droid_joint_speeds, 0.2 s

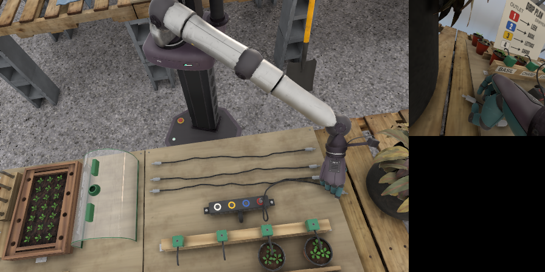R joints -69 103 16 6 114 -54 -75, 437 694 13, 14 27 -95, 99 -10 12, 12, tips 18 28 106, 18 67 107, 6 43 74, -10 40 66, -21 39 59. Torso joints 830. Base. Camera 809 415 958, -44 -22 -87, -26 96 -11

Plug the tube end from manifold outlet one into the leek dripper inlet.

[0.10, -0.32, -0.13, 0.66, -0.12, 0.17, 0.36, 0.87, 0.000, 0.000, 0.000, 0.000, 0.000, 0.000, 0.000, 0.000, 0.000, 0.000, 0.000, 0.000, 0.000, 0.000, 0.000, 0.000, -0.012, 0.025, 0.00]
